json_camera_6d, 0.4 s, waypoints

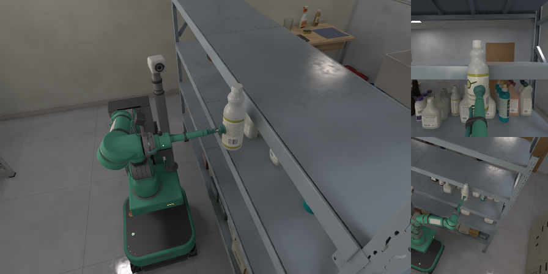R 55 -24 715, 96 -20 21, 28 52 -81, 0. Camera 776, -1 -74 -67
{"arm": {"position": [0.055, -0.024, 0.715], "rotation": [-0.053, -0.834, -0.549, 0.279, 0.515, -0.811], "gripper": 0.000}}

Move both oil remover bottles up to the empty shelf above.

{"arm": {"position": [0.054, -0.098, 0.647], "rotation": [-0.057, -0.832, -0.552, 0.274, 0.519, -0.810], "gripper": 0.000}}
